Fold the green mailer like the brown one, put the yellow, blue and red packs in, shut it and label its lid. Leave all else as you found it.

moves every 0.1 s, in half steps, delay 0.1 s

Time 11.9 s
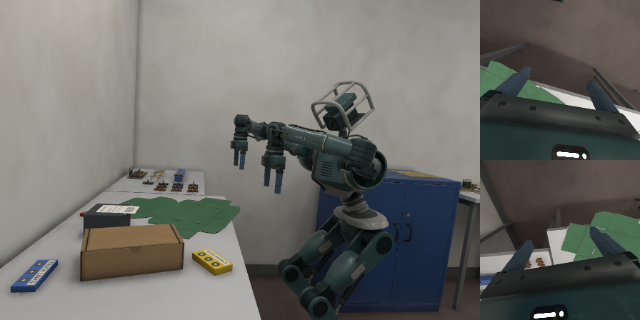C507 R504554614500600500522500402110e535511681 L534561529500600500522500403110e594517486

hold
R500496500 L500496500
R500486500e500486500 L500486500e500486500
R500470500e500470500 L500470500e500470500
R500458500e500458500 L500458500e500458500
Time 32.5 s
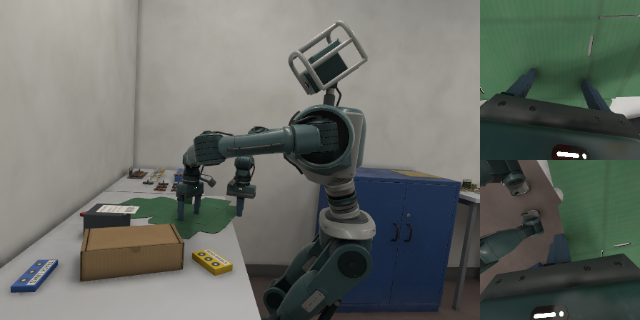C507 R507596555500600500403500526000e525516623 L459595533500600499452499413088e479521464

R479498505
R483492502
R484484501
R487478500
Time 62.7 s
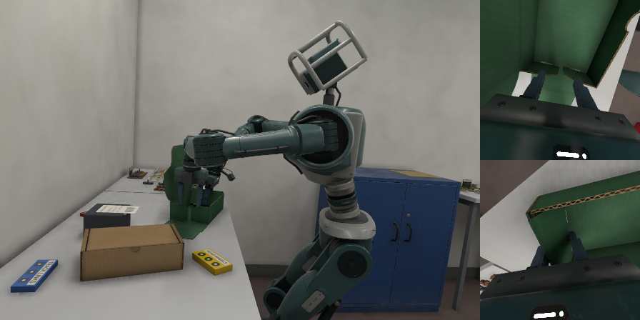C507 R471589571478598505481501402033e523503622 L461579519499600501598501481055e481519446

R489496517509500548500
R490492515508500540490
R493492514505500525490
R494494515502500510491
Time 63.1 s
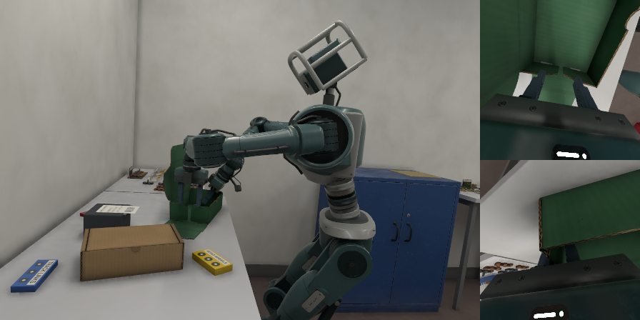C507 R470589574447584510482500402017e527505627 L461579519499600501598501481055e481519446

hold
R495502509
R496516507
R496528507502502501497
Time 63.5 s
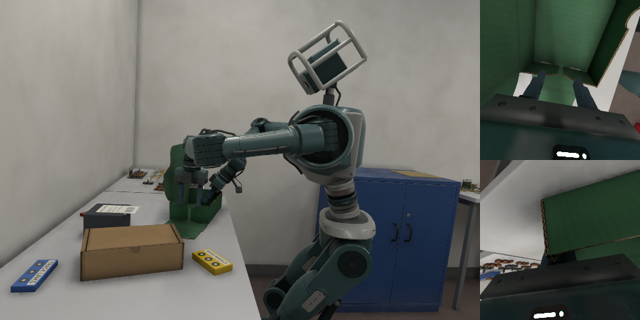C507 R470589575444582510482499402011e528506628 L461579519499600501598501481055e481519446

R496534507502502501497
R497544505
R497546505
hold
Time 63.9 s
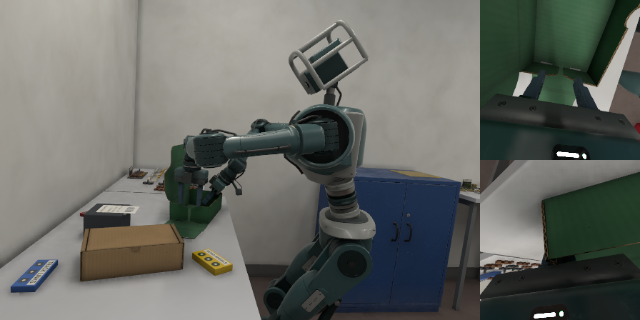C507 R470590575443581511481500402010e528508627 L461579519499600502598502481055e481519447

hold
R497536505
R495522504
R495510504
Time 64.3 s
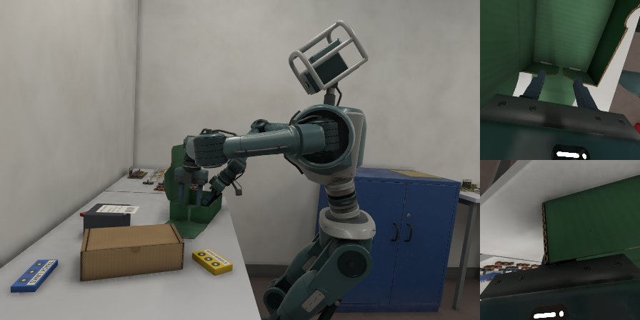C507 R470591575444582510482500402009e528508627 L461579519499600502598501481055e481519447

R495506504
hold
hold
L500494496
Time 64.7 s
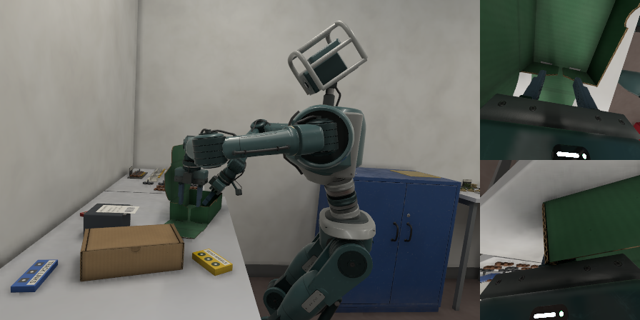C507 R470591575444582510482500402009e528508628 L461579519499600501598501481054e481519446

L499472493498506499460
L499468481500530500460
L499480463500554500460
L498492452499568502460
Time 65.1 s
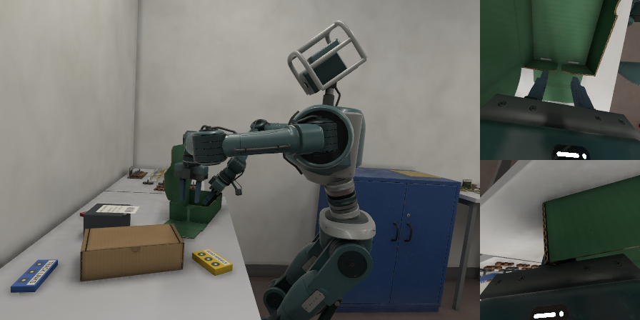C507 R470591575444582510482500402009e528507628 L461574516500600501594500467040e481517445

L498496452499570502464
L497500453497570501500
L496502452498570499500
L489510451500572500500
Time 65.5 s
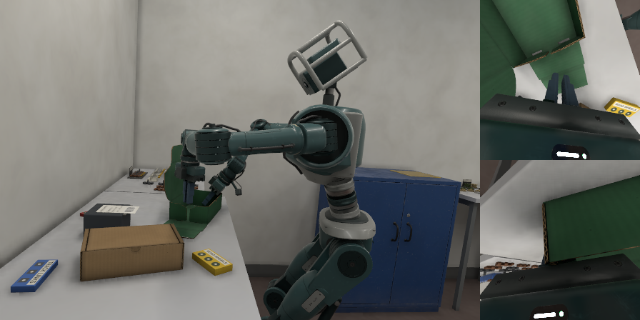C507 R470591575444582510481500402009e528507628 L461573506500600500566500425004e483515435

L483518450500572500500
L481522451499570502500
L481520451499570502500
L481520451497570501500
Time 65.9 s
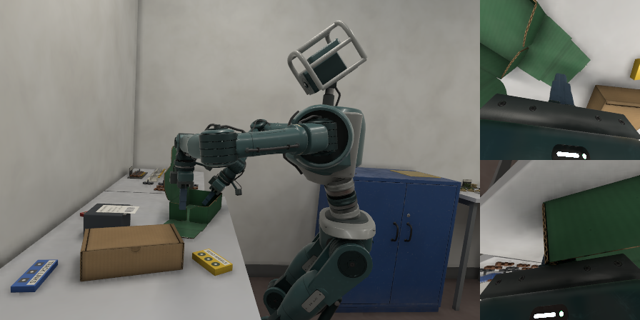C507 R470591575444582510481500402009e528507628 L458576495500600501520501402000e487515427

L483518455497564501500
L488512471500542500500
L495506488500518500500
hold
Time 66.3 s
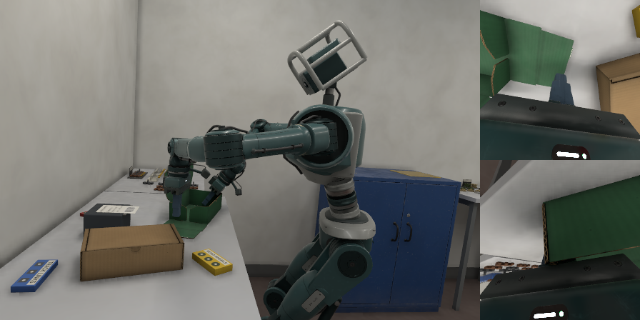C507 R470591575444582511481500402009e528507628 L455579487500600500482500402000e490515422

hold
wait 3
L500498500
L502498501
hold
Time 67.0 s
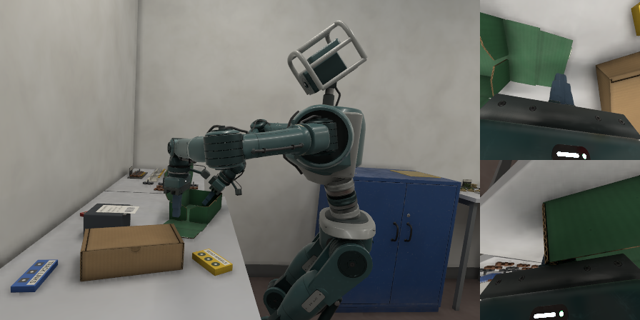C507 R470591575444582511481500402009e528507628 L455579487500600500481500402000e490515422

hold
L493528487
L489554474
L488568467500502500500
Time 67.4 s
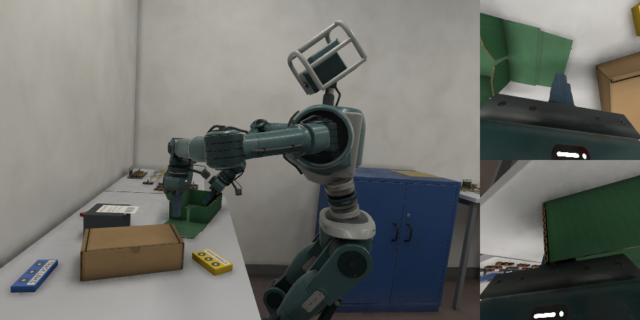C507 R470591575444582510481500402009e528507628 L455581486500600500481500402000e491516421

L490564472
L493552483
L499536497
L502518513e492500511
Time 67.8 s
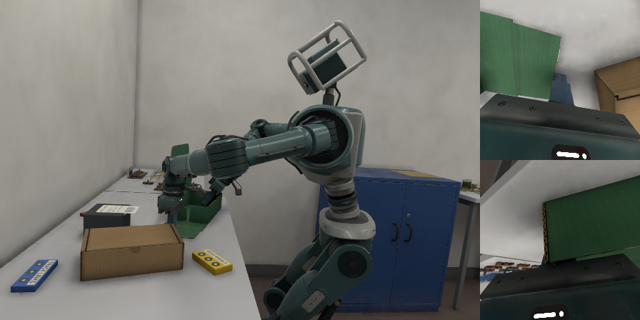C507 R470591575444582511481500402009e528507628 L453594480500600500480500402000e493521420

Re497500496 L505508521e491500513
L504504522e495504509
L504498518e497502505
L505480516e496492503
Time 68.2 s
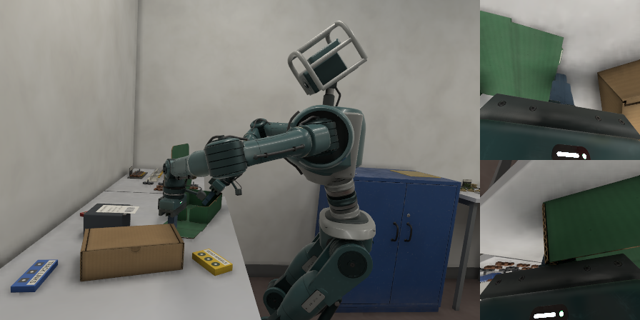C507 R470591575444582511481500402009e527507627 L453595482500600499481499402000e492521421

L504462518
L506454523
L507456529
L510460537
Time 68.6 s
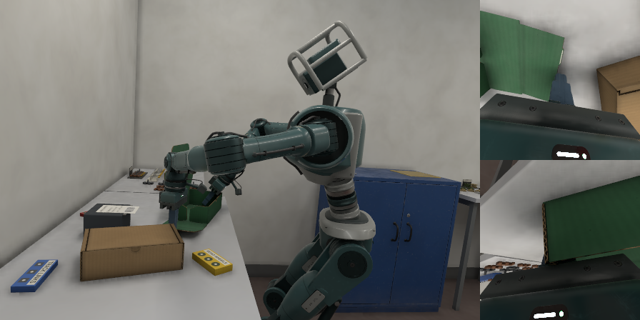C507 R470591576444582511481500402009e528506628 L453589483500600499481499402000e491518421

L511468535
L504486509
L497508476
L492530460
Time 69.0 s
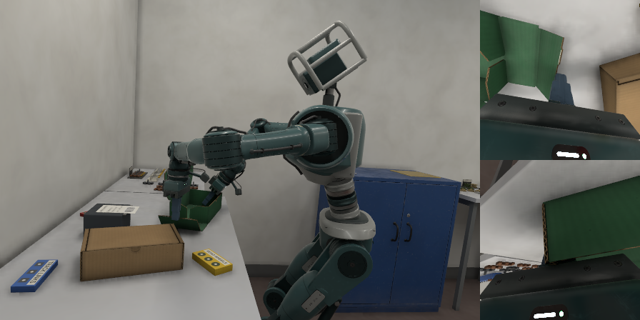C507 R470591576445583511481500402009e528506627 L454583488499600499481499402000e490516423

L492542464
L494548481
L497548496
L502532513
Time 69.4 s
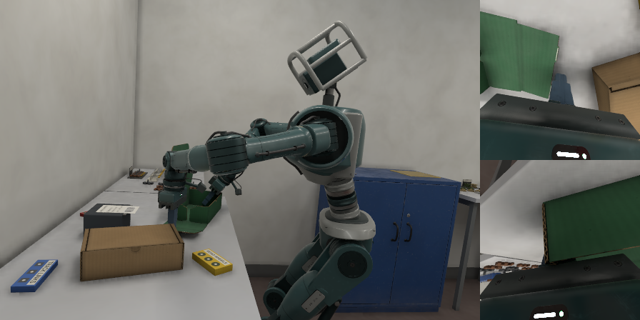C507 R470591576444582510482500402009e528506627 L453590481500600500480500402000e493519419

L505510521
L503482520
L505466521
L507460526
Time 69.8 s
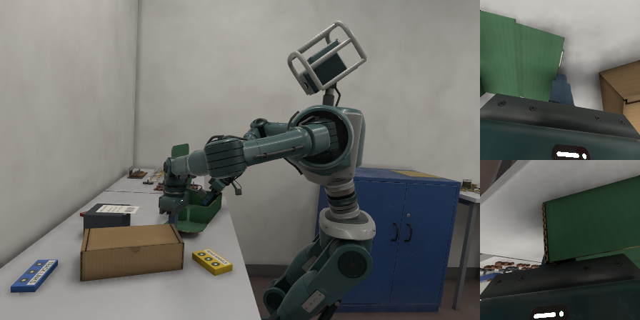C507 R470591576444582511482500402009e528506627 L454593483500600499481499402000e491520421

L508462532
L510466537
L510474541501500498516
L512492542
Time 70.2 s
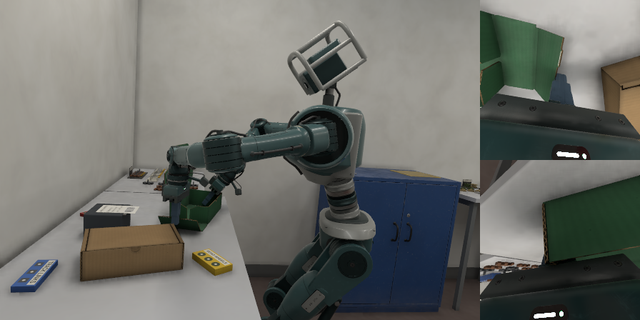C507 R470591576445583510482500402009e528506627 L454585488500600500481500402000e490518423

L512508542505500498538
L509504530527498492500
L504490518552496487528
L505482516565496484500
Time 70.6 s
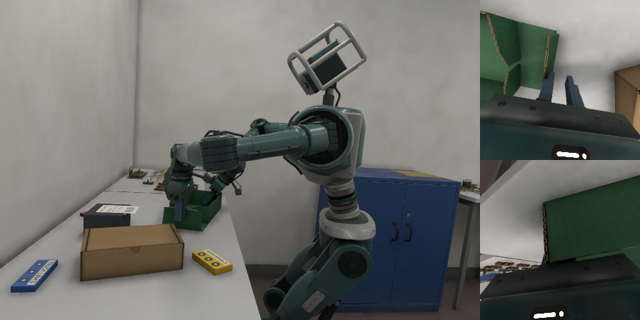C507 R470591576444583510482500402009e528506627 L456584496502600508482508402027e488519426

L506480528564498486514e538514450
L506482544552502491500
L509484557537504495500
L514488564519504499500
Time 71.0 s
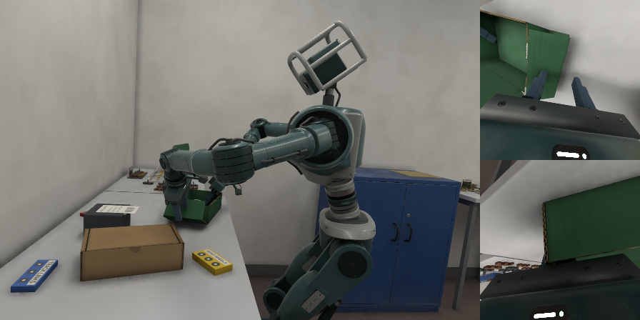C507 R470591576444582510482500402009e528506628 L457580502510586549486550415050e496522415

L516492567506504501500
L516496567497502501500
L516504563487502502504
L512510549468502506500
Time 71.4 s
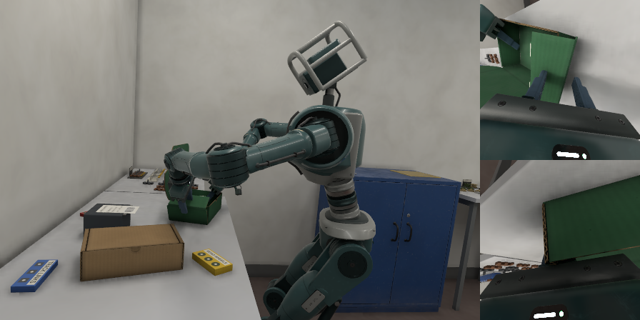C507 R470591576444582510482500402009e528506627 L460578516511582556484557419050e493525421

L509514534452500509497
L504518518449498511500
L501522507453500511500
L499530502454500510500
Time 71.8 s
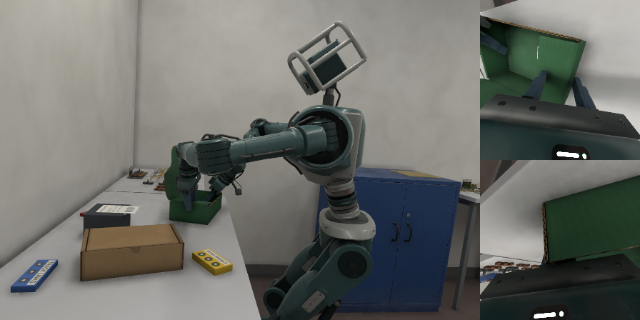C507 R470591576444582510482500402009e528506627 L462580524507595530481531407051e484521437

L499532502454500510500
L497532501472498515500
L495530497491498520489
L490528493506500532500
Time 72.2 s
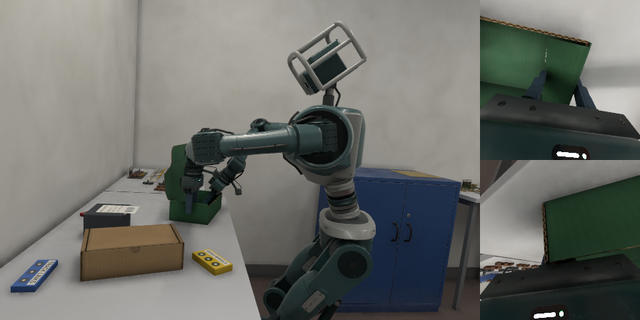C507 R470591576444583510482500402009e528506627 L462586524498600501481501402051e480518452

L486524493509500543490
L486514493511500549490
L486504493512500549480
L485496490511502547500
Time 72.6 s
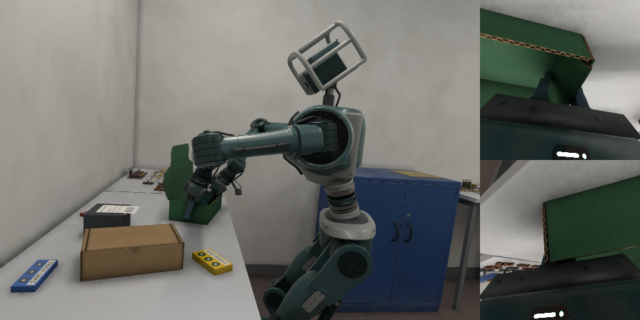C507 R470591576445583510481500402009e528506627 L460591523469595505481499402032e481520447

L487490491511502540490
L489490492506500523490
L491494491502500510491
L494498494501500503493
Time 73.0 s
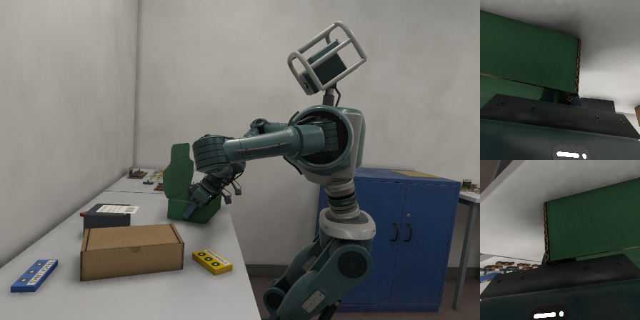C507 R469591575444582511481500402009e527507627 L458590521445583511480501402015e482522443

L496502495
L495514497
L495526497
L496536498
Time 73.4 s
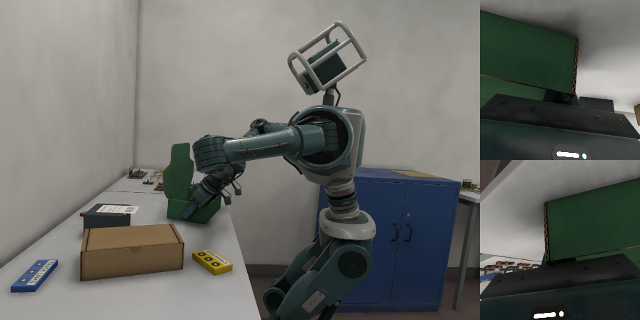C507 R469591575444582511480500402009e527507627 L457590520445582512480501402010e482522442

L496546498
L498546499
L499540497500500500500
hold
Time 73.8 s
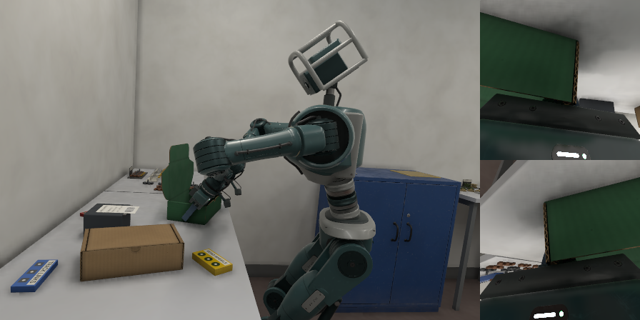C507 R470591575445583512480501402009e527507626 L457592520444582511480500402010e482523443

L499536497
L499522497
L499510497
L498506499
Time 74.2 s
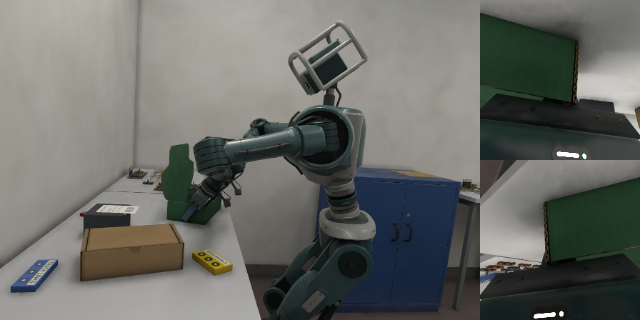C507 R470591575445583512480501402009e527507627 L457592520445583511480500402010e482523443

hold
hold
R497500501499496502517 L498500499501500503517
R499490502498496499500 L498488499500500500500
